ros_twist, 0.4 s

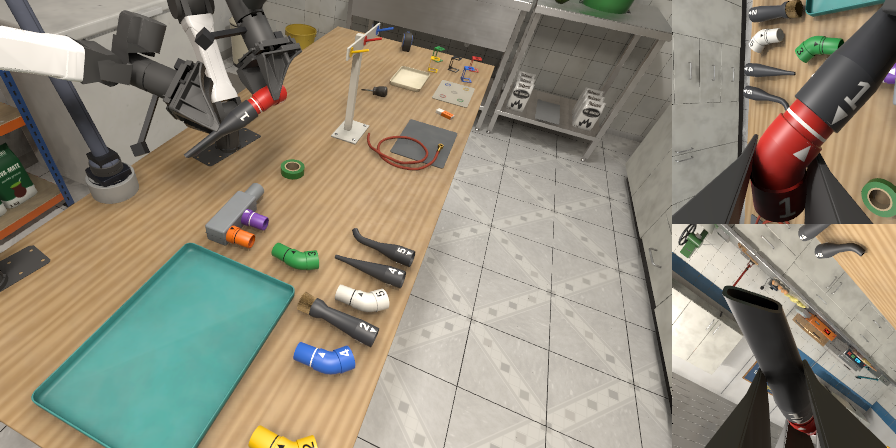R 270 87 233, 93 30 -20, -33 53 -78, 29. L 311 185 274, 67 -14 -73, -73 0 -68, 39. Camera 772 -331 628, -34 63 -70, 83 56 10

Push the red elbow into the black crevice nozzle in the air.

right_twist: {linear: {x: -0.001, y: 0.005, z: 0.003}, angular: {x: -0.02, y: -0.03, z: 0.01}}
right_gripper: {position: 0.019}
left_twist: {linear: {x: -0.007, y: -0.021, z: -0.012}, angular: {x: -0.01, y: 0.03, z: -0.03}}
left_gripper: {position: 0.029}
